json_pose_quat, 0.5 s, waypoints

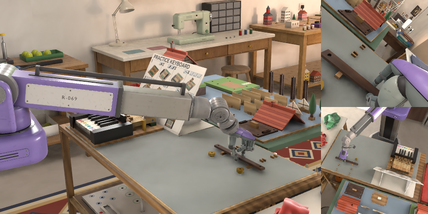R 798 -177 32, -1 -1 -100, 99 10 -1, 1, tips 15 34 121, 15 65 122, 6 35 85, -8 31 77, -18 32 69. Base. Camera -86 -1384 714, 41 86 -31, 90 -44 -4
{"arm": {"position": [0.798, -0.177, 0.032], "rotation": [0.001, -0.670, -0.742, 0.004], "gripper": 0.001, "thumb": [0.015, 0.034, 0.121], "index": [0.015, 0.065, 0.122], "middle": [0.006, 0.035, 0.085], "ring": [-0.008, 0.031, 0.077], "little": [-0.018, 0.032, 0.069]}, "base": [0.000, 0.000, 0.000]}

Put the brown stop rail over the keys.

{"arm": {"position": [0.798, -0.177, 0.044], "rotation": [-0.002, -0.670, -0.742, 0.001], "gripper": 0.000, "thumb": [0.016, 0.047, 0.117], "index": [0.018, 0.051, 0.120], "middle": [0.007, 0.032, 0.077], "ring": [-0.008, 0.029, 0.070], "little": [-0.016, 0.030, 0.061]}, "base": [0.000, 0.001, 0.000]}
